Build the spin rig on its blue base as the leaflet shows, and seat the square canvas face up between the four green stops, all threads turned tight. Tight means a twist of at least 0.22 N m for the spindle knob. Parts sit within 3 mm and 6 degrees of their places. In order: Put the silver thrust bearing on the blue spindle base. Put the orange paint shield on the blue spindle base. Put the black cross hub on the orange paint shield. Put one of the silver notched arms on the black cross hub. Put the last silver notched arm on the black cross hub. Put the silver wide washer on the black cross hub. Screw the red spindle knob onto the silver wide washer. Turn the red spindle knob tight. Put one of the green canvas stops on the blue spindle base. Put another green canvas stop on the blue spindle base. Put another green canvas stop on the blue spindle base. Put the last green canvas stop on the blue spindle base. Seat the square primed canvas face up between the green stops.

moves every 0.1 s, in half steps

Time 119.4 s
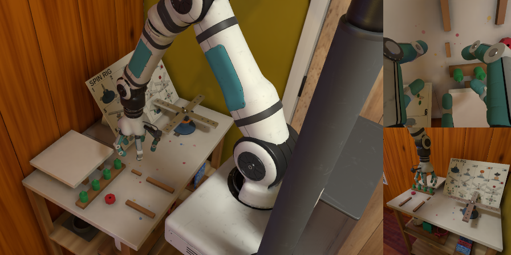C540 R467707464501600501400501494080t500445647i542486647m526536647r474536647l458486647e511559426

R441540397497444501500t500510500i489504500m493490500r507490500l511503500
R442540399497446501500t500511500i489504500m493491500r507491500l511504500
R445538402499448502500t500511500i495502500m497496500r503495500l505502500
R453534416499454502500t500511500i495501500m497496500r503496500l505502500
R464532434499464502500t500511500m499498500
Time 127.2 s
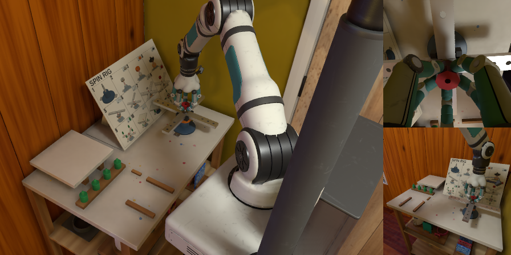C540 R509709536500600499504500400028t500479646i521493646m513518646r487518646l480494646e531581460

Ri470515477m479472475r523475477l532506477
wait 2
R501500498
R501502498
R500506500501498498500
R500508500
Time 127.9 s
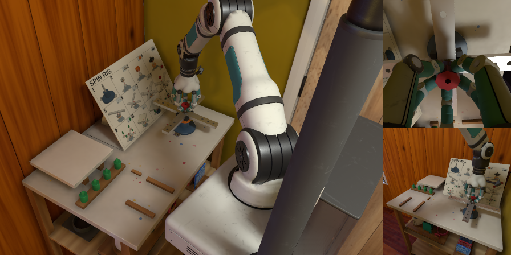C540 R509710536500600500505500400028t500479646i521493646m513518646r487518646l480494646e531582461

R499506497
R501502496
hold
R503500497
R503500499
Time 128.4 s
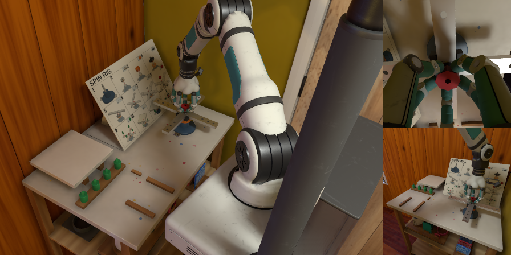C540 R509711536500600500505500400028t500479646i521493646m513518646r487518646l480494646e531583461

hold
R501502498
R501504498
R501504496
R501502496
hold
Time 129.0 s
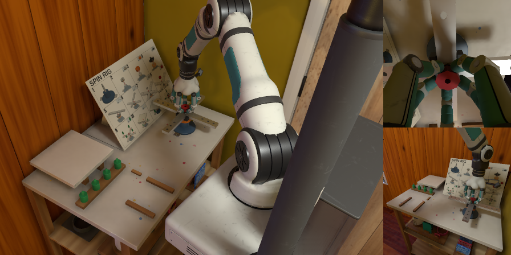C540 R509712536500600500505500400028t500479646i521493646m513518646r487518646l480494646e531583461

hold
R501498498
Rt500523486r524475477l532505478
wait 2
R501500498502544501500t500522486i470515478m480472475
R501502496502588501500t500521487i472515480m481473477r523477479l530505480
R501502496500608500500
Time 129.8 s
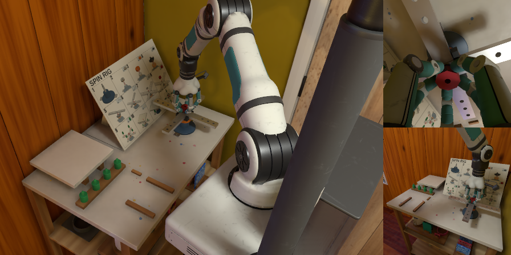C540 R509712536500600500465500406028t500479646i521493646m513518646r487518646l480494646e531583461

R501502496500610500500t500521488i473515481m481474478r522478480l529504481
R501502496500610500500t500520488
R501502496500608500500
R501502496500608500500
R499502496500610500500
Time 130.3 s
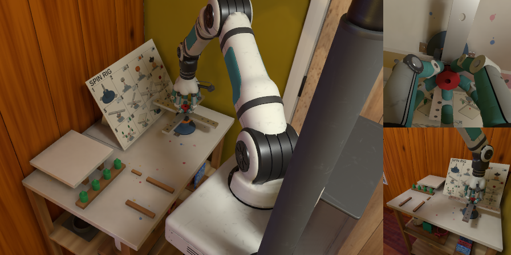C540 R509712536500600500403500478028t500479646i521493646m513518646r487518646l480494646e531583461

R499502496500610500500
R499502496500608500500
R499502497500608500500
R499502497500610500500
R499502497500610500500
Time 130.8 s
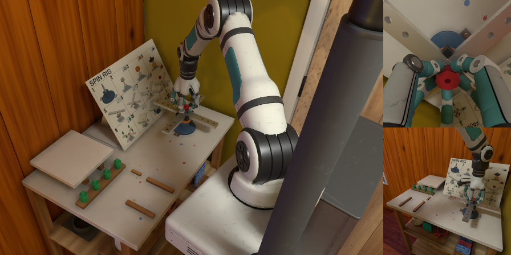C540 R510712536500600500428500569028t500479646i521493646m513518646r487518646l480494646e531583461

R499502497500608500500
R499502497500608500500
R499502497500610500500
R499502497500610500500
R499502497502608501500
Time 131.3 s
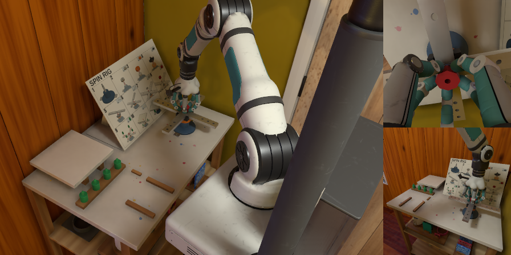C540 R509712536500600500519500598028t500479646i521493646m513518646r487518646l480494646e531583461

R498502499502608501500
R500502500500608500500
R500502500500610500500
R500502500500610500500
R500502500502608501500
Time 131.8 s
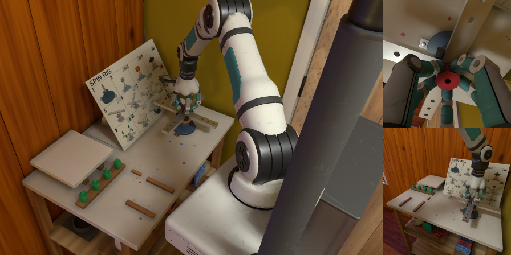C540 R509712536500600500588500547028t500479646i521493646m513518646r487518646l480494646e531583461

R500502500502608501500
R501502498500610500500
R501502498499610502500
R503502499500608500500
R503502499500608500500
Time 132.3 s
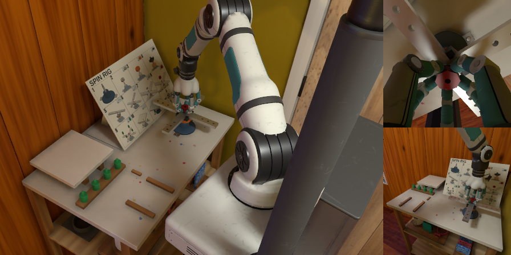C540 R509712536500600500588500453028t500479646i521493646m513518646r487518646l480494646e531583461

R501502498500608500500
R503502499502582501500
R501502498500540500500
hold
hold
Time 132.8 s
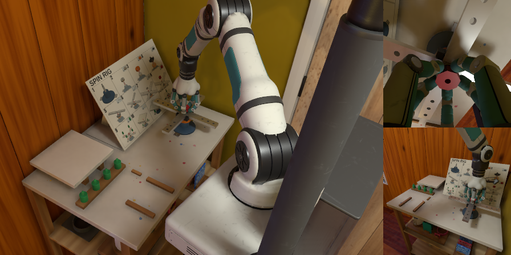C540 R509712536500600500549500413028t500479646i521493646m513518646r487518646l480494646e531583461

R501498498
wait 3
Rt500516491i477510485m484478483r517481485l523504486
Rt500506497i491505496m493491495r508493496l510501496
Rt500499500i500501500m500500501r500500501l500500501
Ri501500500m500501500r500501500l499500500
Rm500500499
Rt500500499i500500499m500500499r500500499
Rt500498499i502500499m501501499r499502499l498499499
Rt500495499i504499499m502503499r498504499l496498499
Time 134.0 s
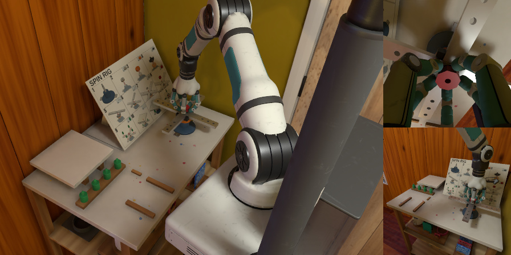C540 R509712536500600500549500413033t500476646i523492646m515520647r485520647l478494646e531583461

Rt500496500i504499500m503503500
Rm502503500
Rt500499501i501500501r499501501l498499501
R501498498l498499501
R501500496502496501500
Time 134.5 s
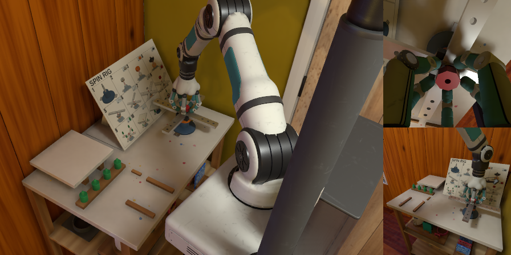C540 R509712536500600500549500413042t500472646i527491647m517524646r483524647l473491646e531583461

R503500497502460501500
R503500499500420500500
R500498500500398500500
R499498497500392500500t500499500
R501498498500392500500
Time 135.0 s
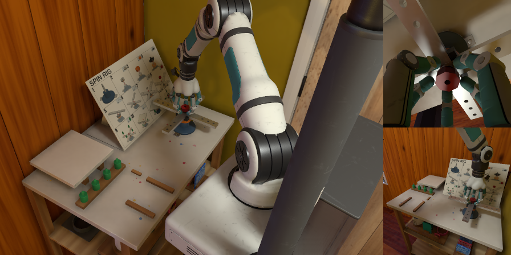C540 R509713536500600500593500463042t500471646i527491647m517524646r483524647l473491646e531583461

R501498498500392500500
R501498498500392500500
R501498496500392500500
R501498498500392500500
R501498498500392500500
